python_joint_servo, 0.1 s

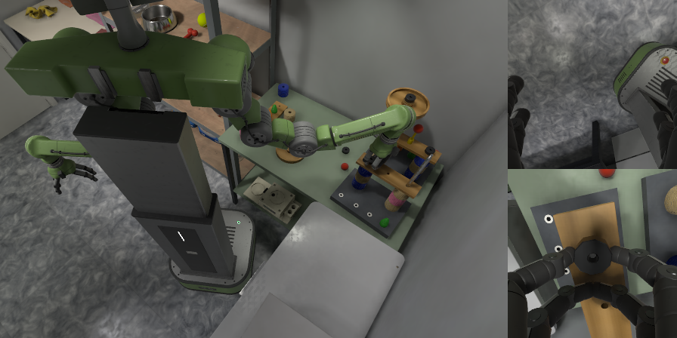R joints 82 23 29 63 116 152 80, 151 -705 961, 0 0 -100, 70 -71 0, 28, tips 19 -21 146, 18 23 146, -18 5 140, -18 -5 140. L joints 102 -24 42 88 131 133 149, 11 507 842, 0 0 -100, 51 -86 0, 126, tips 18 74 147, 18 -74 147, -18 -74 147, -18 74 147. Torso joints 766. Base. Camera -546 -357 1942, 53 9 -84, 12 -99 -3
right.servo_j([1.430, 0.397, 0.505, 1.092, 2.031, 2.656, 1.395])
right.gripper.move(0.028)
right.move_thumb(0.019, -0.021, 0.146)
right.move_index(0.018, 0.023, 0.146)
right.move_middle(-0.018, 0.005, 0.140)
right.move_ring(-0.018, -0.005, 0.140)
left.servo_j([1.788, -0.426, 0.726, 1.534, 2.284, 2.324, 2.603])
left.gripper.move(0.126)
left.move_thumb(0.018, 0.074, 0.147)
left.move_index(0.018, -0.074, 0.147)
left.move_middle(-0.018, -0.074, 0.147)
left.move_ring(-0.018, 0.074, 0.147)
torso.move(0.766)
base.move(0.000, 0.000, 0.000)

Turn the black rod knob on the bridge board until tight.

right.servo_j([1.435, 0.399, 0.442, 1.185, 1.952, 2.748, 1.824])
right.gripper.move(0.013)
right.move_thumb(0.019, 0.016, 0.125)
right.move_index(0.018, -0.028, 0.113)
right.move_middle(-0.018, -0.024, 0.120)
right.move_ring(-0.018, 0.025, 0.118)
left.servo_j([1.787, -0.426, 0.726, 1.534, 2.283, 2.324, 2.605])
